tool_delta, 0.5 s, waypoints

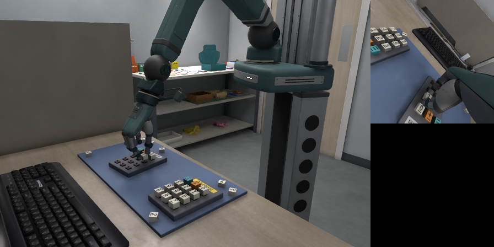R -119 312 713, 13 98 16, -70 20 -68, 5, tips 15 32 125, 16 59 126, 7 44 67. Camera 365, 0 30 95, 100 0 0

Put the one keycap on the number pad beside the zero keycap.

R500502505500500500495t501507498i501493497m500500500
